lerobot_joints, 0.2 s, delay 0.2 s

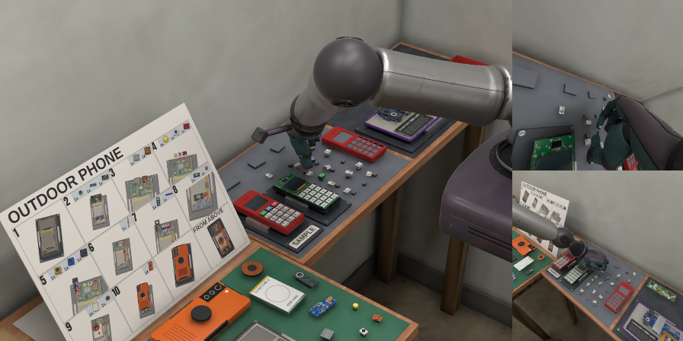R joints -52 71 -52 106 47 9 19, 546 -12 37, -7 -20 -98, 81 -59 6, 9, tips 17 28 106, 18 61 107, 6 44 73, -10 40 65, -21 39 59. Torso joints 759. Base. Camera -335 1189 1071, 52 -62 -58, -78 -63 -2
{"j1.pos": -52.1, "j2.pos": 71.3, "j3.pos": -51.7, "j4.pos": 105.7, "j5.pos": 47.2, "j6.pos": 8.9, "j7.pos": 19.0, "grip.pos": 10, "thumb_x.pos": 17.1, "thumb_y.pos": 28.0, "thumb_z.pos": 105.9, "index_x.pos": 18.1, "index_y.pos": 61.0, "index_z.pos": 107.0, "middle_x.pos": 6.2, "middle_y.pos": 43.7, "middle_z.pos": 72.8, "ring_x.pos": -9.8, "ring_y.pos": 40.3, "ring_z.pos": 64.7, "little_x.pos": -21.1, "little_y.pos": 39.1, "little_z.pos": 58.8, "t1.pos": 758.6, "forward.pos": 0.0, "left.pos": 0.0, "turn_left.pos": 0.0}

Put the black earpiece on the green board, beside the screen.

{"j1.pos": -16.9, "j2.pos": 55.6, "j3.pos": -20.7, "j4.pos": 108.9, "j5.pos": 2.7, "j6.pos": -23.5, "j7.pos": -7.2, "grip.pos": 7, "thumb_x.pos": 17.6, "thumb_y.pos": 31.9, "thumb_z.pos": 105.3, "index_x.pos": 18.7, "index_y.pos": 59.5, "index_z.pos": 106.7, "middle_x.pos": 6.2, "middle_y.pos": 43.7, "middle_z.pos": 73.1, "ring_x.pos": -9.8, "ring_y.pos": 40.1, "ring_z.pos": 65.1, "little_x.pos": -20.4, "little_y.pos": 39.1, "little_z.pos": 58.2, "t1.pos": 757.8, "forward.pos": 0.0, "left.pos": 0.1, "turn_left.pos": 0.0}
